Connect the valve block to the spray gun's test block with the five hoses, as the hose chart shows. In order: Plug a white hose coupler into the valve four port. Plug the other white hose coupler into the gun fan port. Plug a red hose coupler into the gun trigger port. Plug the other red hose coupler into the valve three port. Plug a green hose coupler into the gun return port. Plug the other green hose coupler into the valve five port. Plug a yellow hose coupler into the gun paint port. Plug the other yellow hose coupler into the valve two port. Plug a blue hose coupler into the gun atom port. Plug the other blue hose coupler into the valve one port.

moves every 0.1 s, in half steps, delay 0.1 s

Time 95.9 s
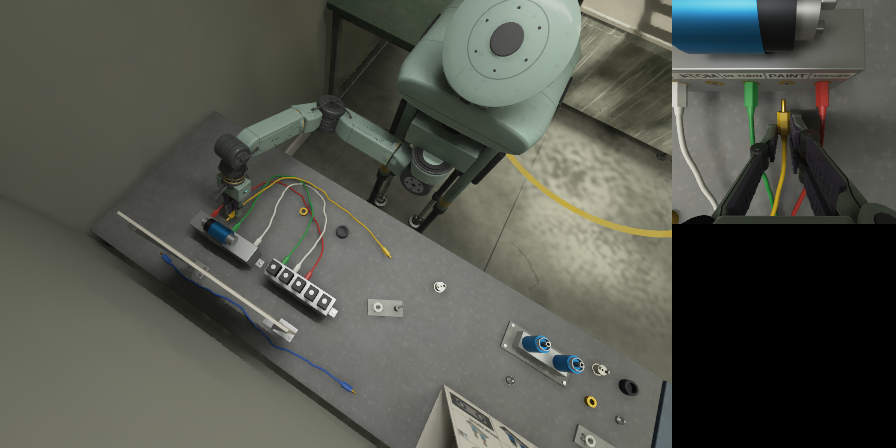C569 R432729349482595474417500555014e507699423

R500500500
hold
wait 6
R498498498504500498500
R494496495509500493500
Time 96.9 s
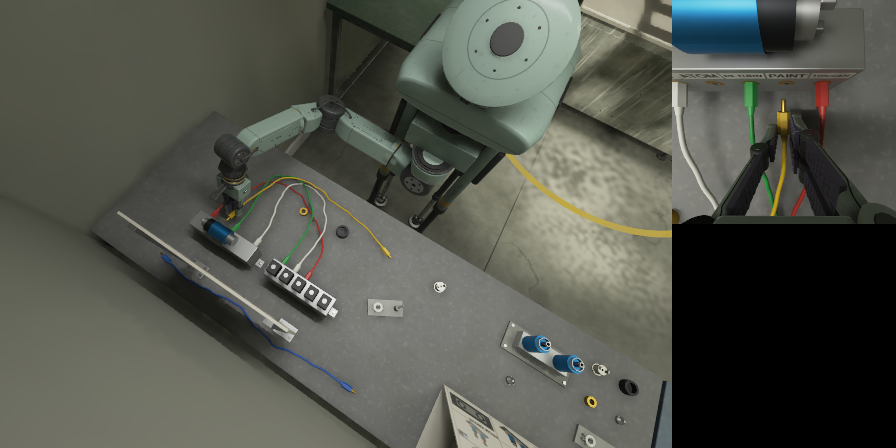C569 R432729349483595474417500555014e507699423

R491494489517502488500
R489492487523504486500
R489492487523504486500
R489494487519502488500
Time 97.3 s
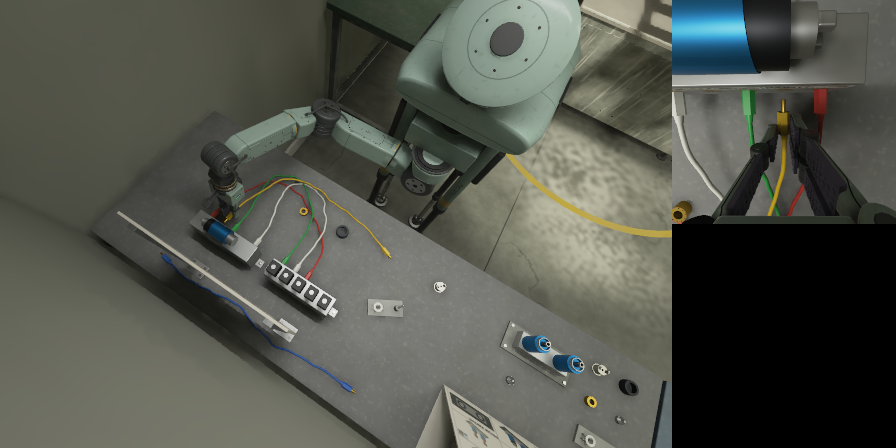C569 R430728347491599486417500556014e503694414

R489496485
R488498483504500500500
R493498489
hold
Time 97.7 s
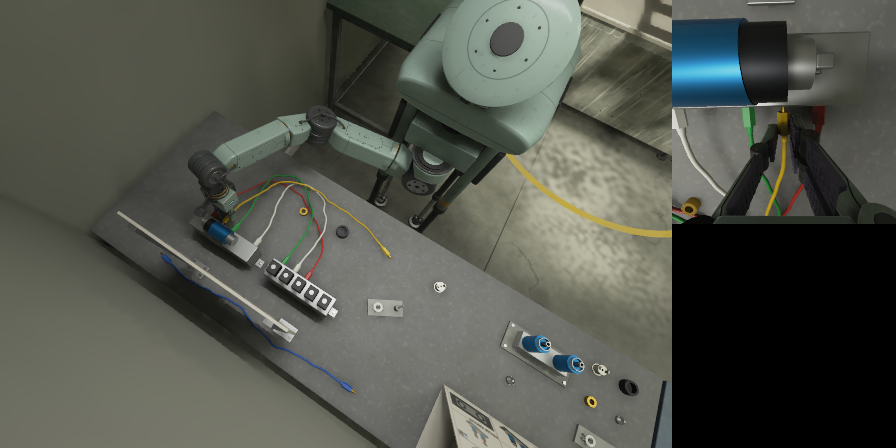C569 R428727344495600493418500557014e499690403

hold
hold
R495500490
R491500485
R486500479
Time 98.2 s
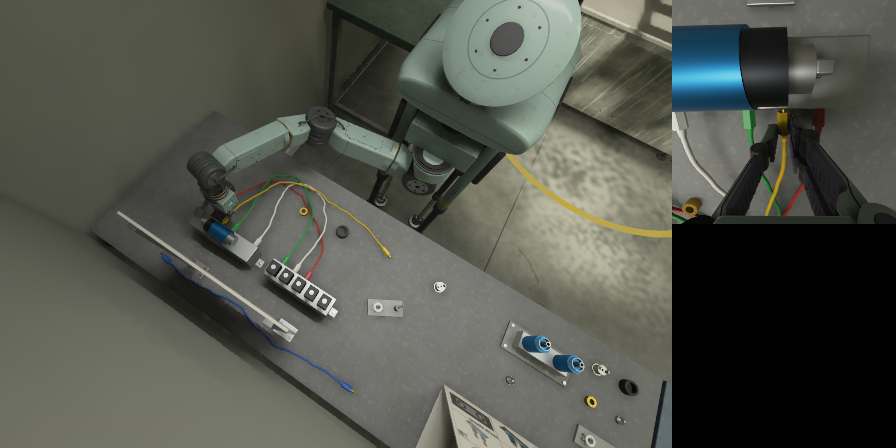C569 R428727343495600494418500557014e499690402

R488500479
R488500479
R488500481
R495500490
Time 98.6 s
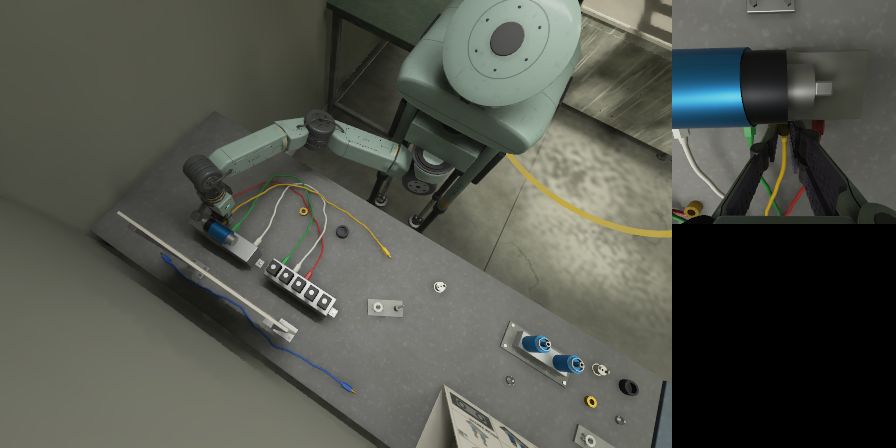C569 R427727342496600495418500557014e498690399

R500500496
R502500500496500502500
R502500502
R502500502498500500500
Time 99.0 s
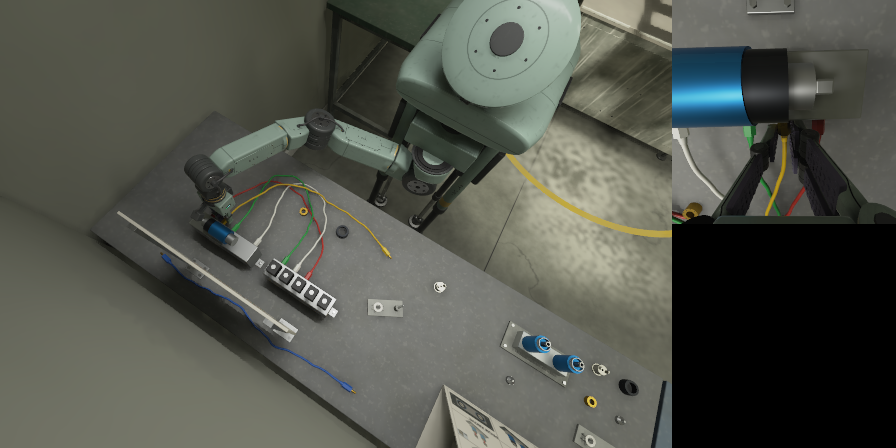C569 R427727342495600494418500557014e498690400

hold
hold
R502498502500500500513
hold
